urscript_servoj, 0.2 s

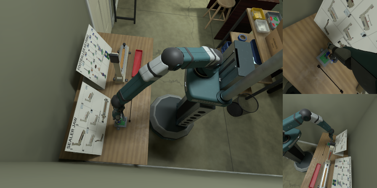R joints -33 57 82 40 22, 498 321 974, -58 -11 -81, 79 16 -59, 0, tips 64 96 80, 24 80 105, 3 85 111. Torso joints 816. Base. Camera 422 592 1987, -1 -41 -91, -99 -15 7
servoj([-0.5837, 0.9976, 1.4276, 0.7056, 0.3827])
rq_move(255)
set_thumb([0.064, 0.096, 0.080])
set_index([0.024, 0.080, 0.105])
set_middle([0.003, 0.085, 0.111])
set_torso([0.816])
set_base([0.000, 0.000, 0.0000])

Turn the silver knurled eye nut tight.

servoj([-0.5770, 1.0137, 1.4049, 0.7205, 0.1201])
set_index([0.019, 0.084, 0.105])
set_middle([0.009, 0.085, 0.113])
set_base([0.000, 0.000, 0.0003])
